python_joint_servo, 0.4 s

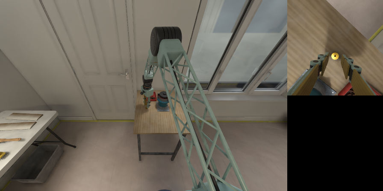R joints -12 55 89 0 36 -112, 882 176 60, 0 0 -100, 83 55 0, 44. Torso joints 147. Base. Camera 66 210 830, 79 0 -61, 0 -100 0
arm.servo_j([-0.204, 0.958, 1.555, -0.002, 0.631, -1.948])
arm.gripper.move(0.044)
torso.move(0.147)
base.move(0.000, 0.000, 0.000)

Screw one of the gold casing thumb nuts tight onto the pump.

arm.servo_j([-0.203, 0.989, 1.551, -0.003, 0.604, -1.948])
